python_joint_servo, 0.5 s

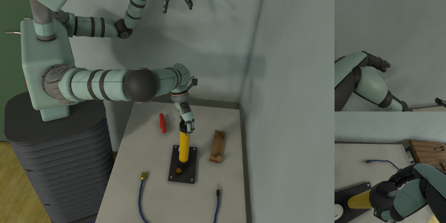R joints 112 75 -119 115 -124 97 -63, 438 -334 984, 0 17 -98, 2 -98 -17, 43, tips 12 12 104, 18 68 105, 3 67 105. L joints 76 13 1 95 91 -109 88, 522 -22 1300, -13 -80 -59, -94 28 -18, 81, tips 13 10 103, 18 -89 104, 3 -90 105. Torso joints 271. Base. Camera 96 -1040 1799, 26 68 -69, 94 -35 0
right.servo_j([1.948, 1.309, -2.073, 2.004, -2.161, 1.696, -1.097])
right.gripper.move(0.043)
right.move_thumb(0.012, 0.012, 0.104)
right.move_index(0.018, 0.068, 0.105)
right.move_middle(0.003, 0.067, 0.105)
left.servo_j([1.322, 0.233, 0.015, 1.650, 1.592, -1.902, 1.532])
left.gripper.move(0.081)
left.move_thumb(0.013, 0.010, 0.103)
left.move_index(0.018, -0.089, 0.104)
left.move_middle(0.003, -0.090, 0.105)
torso.move(0.271)
base.move(0.000, 0.000, 0.000)

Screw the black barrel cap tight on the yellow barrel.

right.servo_j([1.808, 1.236, -1.925, 1.705, -1.813, 1.931, -0.437])
right.gripper.move(0.028)
right.move_thumb(0.014, 0.032, 0.100)
right.move_index(0.017, 0.055, 0.103)
right.move_middle(0.003, 0.060, 0.104)
left.servo_j([1.319, 0.233, 0.014, 1.655, 1.593, -1.903, 1.535])
